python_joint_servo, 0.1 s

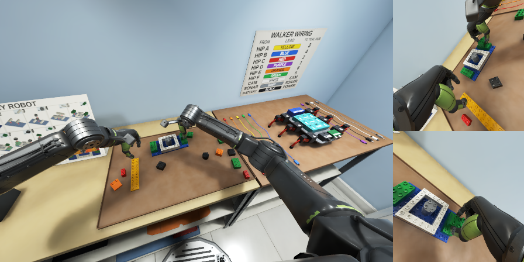R joints 63 11 -63 77 33 -75 42, 606 3 59, 1 0 -100, 97 24 1, 15, tips 17 26 124, 17 66 126, 7 45 62, -10 43 56, -22 42 51. L joints 68 59 -68 121 56 -71 47, 475 204 116, 0 -1 -100, -97 25 0, 26, tips 15 -18 124, 15 -75 125, 6 -43 74, -10 -40 66, -21 -39 60. Torso joints 393. Base. Camera 106 -8 547, 72 -9 -68, -12 -99 0
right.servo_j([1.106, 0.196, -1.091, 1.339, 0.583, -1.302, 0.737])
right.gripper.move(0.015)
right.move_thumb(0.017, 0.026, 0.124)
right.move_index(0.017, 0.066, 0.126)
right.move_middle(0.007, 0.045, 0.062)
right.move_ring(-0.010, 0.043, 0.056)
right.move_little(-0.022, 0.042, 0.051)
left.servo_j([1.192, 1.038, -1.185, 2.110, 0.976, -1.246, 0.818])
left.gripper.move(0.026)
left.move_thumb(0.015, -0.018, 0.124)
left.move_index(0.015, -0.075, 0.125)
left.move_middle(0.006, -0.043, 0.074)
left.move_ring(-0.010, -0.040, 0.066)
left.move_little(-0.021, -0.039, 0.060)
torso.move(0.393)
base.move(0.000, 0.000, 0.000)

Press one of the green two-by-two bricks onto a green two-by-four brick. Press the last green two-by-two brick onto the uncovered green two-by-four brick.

right.servo_j([1.104, 0.196, -1.095, 1.329, 0.587, -1.282, 0.711])
right.gripper.move(0.000)
right.move_thumb(0.018, 0.048, 0.117)
right.move_index(0.019, 0.044, 0.117)
right.move_ring(-0.011, 0.043, 0.055)
right.move_little(-0.022, 0.041, 0.051)
left.move_middle(0.007, -0.043, 0.074)
